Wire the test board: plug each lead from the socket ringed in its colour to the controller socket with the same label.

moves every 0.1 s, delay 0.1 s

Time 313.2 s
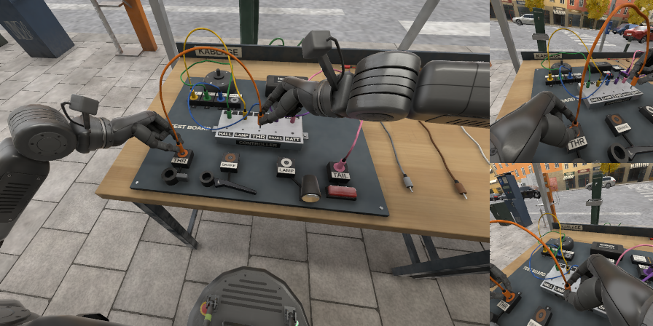C555 R510574334433575501503500600001t514536624i516559626m506544565r490543558l478541553e614531277 L457589327565576494490501401000t514464624i517442626m506456565r490458558l478459552e377591254

L500503497t502480493i502518493
L500504499t502479492i501521491m500500499
L501504500r500500499
L501504500t502480492
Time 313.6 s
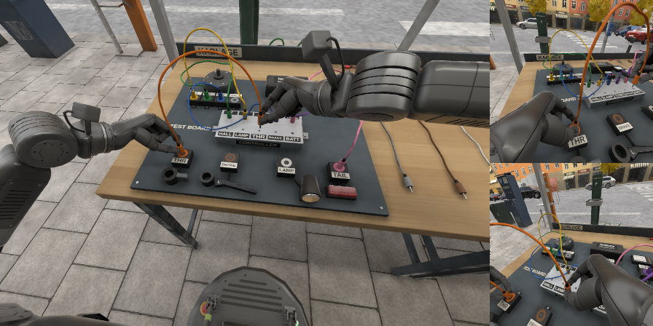C555 R510574334433575502503500600001t514536624i516559626m506544565r490543558l478541553e614531278 L457590327565576497492504400000t514462624i519441626m506455564r490457557l478458551e377592252

Lt502480492
hold
hold
hold
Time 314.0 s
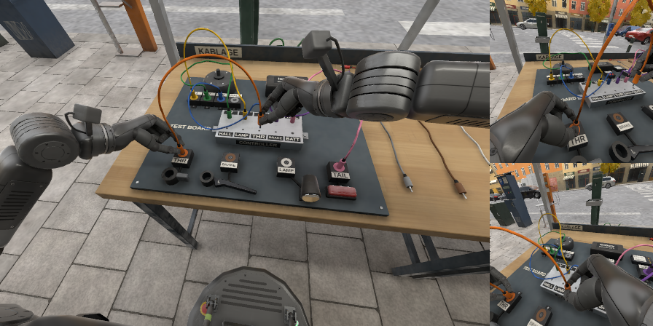C555 R510574334433575502503500600001t514536624i516559626m506544565r490543558l478541553e614532278 L457591327565576498492504400000t514462624i520442626m506455563r490457556l478458551e377592252

Lt501490497i499511496
Lt499500500i500501500
Lt500501500i500499500
Lt500501500i501499500
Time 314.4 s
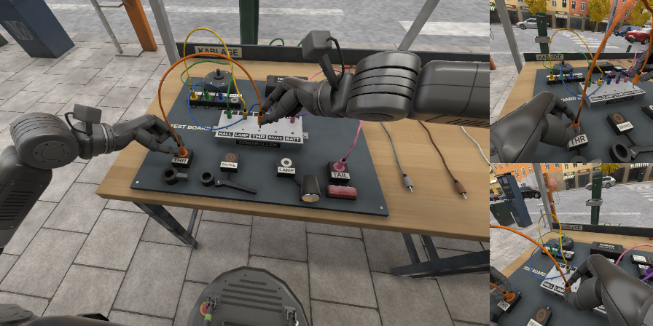C555 R510574334433575502503500600001t514536624i516559626m506544565r490543558l478541553e614531278 L457591327565576498492504400000t515463624i519441626m506455563r490457556l478458551e377592252

Lt500502500i500498500
Lt500502500i500497500
L501499499t500504500i500496500
hold
